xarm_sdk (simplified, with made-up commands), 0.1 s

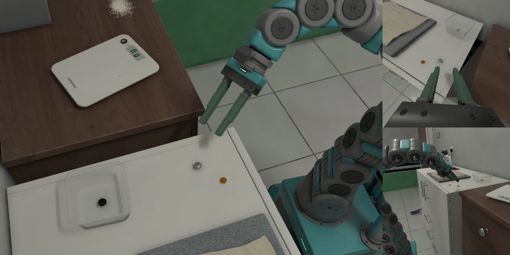R 436 16 886, 63 40 -66, 55 -84 2, 33. Camera 605 546 1566, -14 -61 -78, -97 22 0
arm.set_servo_cartesian([436.4, 15.8, 886.0, 177.9, -48.4, 34.6])
arm.set_gripper_position(355)

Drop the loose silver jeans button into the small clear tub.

arm.set_servo_cartesian([458.8, 46.4, 879.5, 179.4, -43.0, 29.1])
